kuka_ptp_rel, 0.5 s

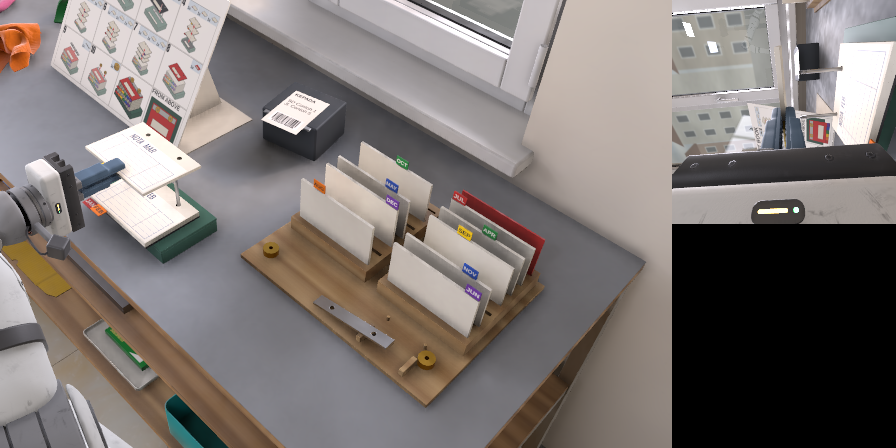R joints -65 54 115 -104 85 79, 468 373 139, 98 -17 -5, -5 0 -100, 4. Torso joints 480. Camera -30 -309 826, 62 36 -70, 56 -83 6

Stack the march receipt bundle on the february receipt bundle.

PTP_REL {A1 -1.06, A2 3.34, A3 -1.64, A4 0.20, A5 2.53, A6 2.08}
GRIP(0.0)
